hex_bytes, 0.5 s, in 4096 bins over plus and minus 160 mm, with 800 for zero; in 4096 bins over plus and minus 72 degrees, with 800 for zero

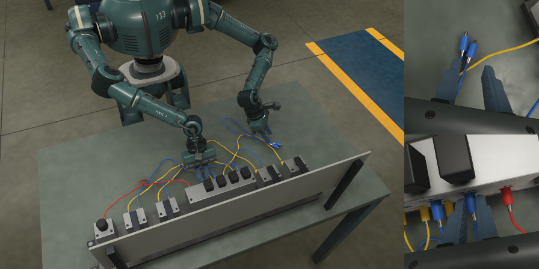R 3 951 553, 17 86 -48, -94 -1 -34, 13. L 264 987 784, 49 86 -14, -30 1 -95, 28. Base. Camera 1056, 0 78 62, 100 0 0

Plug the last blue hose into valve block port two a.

800800800800800800FF691084B95F7C4784866C9D800800800
